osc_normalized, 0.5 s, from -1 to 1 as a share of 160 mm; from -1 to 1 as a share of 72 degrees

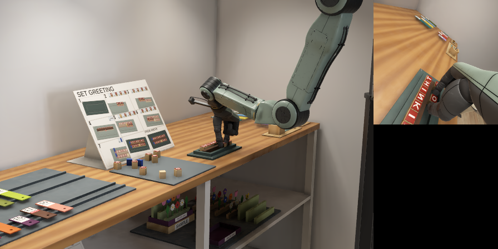R 380 -437 887, -1 0 -100, -60 -80 0, 9, tips 20 35 149, 21 74 150, 8 54 78, -13 51 69. Base. Camera 586 1801 1419, -3 -98 -20, -100 2 1

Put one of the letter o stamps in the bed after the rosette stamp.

[0.000, 0.000, 0.000, 0.000, 0.000, 0.000, 0.78, -0.004, -0.010, 0.000, 0.000, 0.014, 0.000, 0.000, -0.006, 0.038, 0.000, -0.009, 0.045, 0.000, 0.000, 0.000]
